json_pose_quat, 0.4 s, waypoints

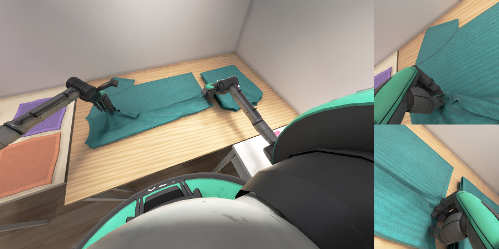R 525 -323 19, 0 0 -100, 100 1 0, 15, tips 15 32 124, 21 62 125, 4 62 125, -13 63 122, -28 64 109. L 600 199 57, -13 -2 -99, -98 -17 13, 0, tips 16 -39 125, 21 -54 126, 3 -48 126, -13 -47 122, -28 -49 109. Base. Head -20 56. Camera 86 -24 573, 49 -19 -85, -34 -94 2
{"right": {"position": [0.525, -0.323, 0.019], "rotation": [0.001, 0.704, 0.710, 0.001], "gripper": 0.015, "thumb": [0.015, 0.032, 0.124], "index": [0.021, 0.062, 0.125], "middle": [0.004, 0.062, 0.125], "ring": [-0.013, 0.063, 0.122], "little": [-0.028, 0.064, 0.109]}, "left": {"position": [0.600, 0.199, 0.057], "rotation": [0.050, 0.763, -0.643, -0.043], "gripper": 0.000, "thumb": [0.016, -0.039, 0.125], "index": [0.021, -0.054, 0.126], "middle": [0.003, -0.048, 0.126], "ring": [-0.013, -0.047, 0.122], "little": [-0.028, -0.049, 0.109]}, "base": [0.000, 0.000, 0.000], "head": [-0.349, 0.978]}

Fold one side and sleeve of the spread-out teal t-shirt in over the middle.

{"right": {"position": [0.511, -0.322, 0.016], "rotation": [-0.001, 0.705, 0.710, 0.000], "gripper": 0.016, "little": [-0.027, 0.064, 0.109]}, "left": {"position": [0.598, 0.195, 0.058], "rotation": [0.056, 0.766, -0.639, -0.045], "thumb": [0.017, -0.061, 0.117], "index": [0.020, -0.041, 0.121], "middle": [0.004, -0.042, 0.123], "ring": [-0.013, -0.048, 0.122], "little": [-0.027, -0.049, 0.109]}}
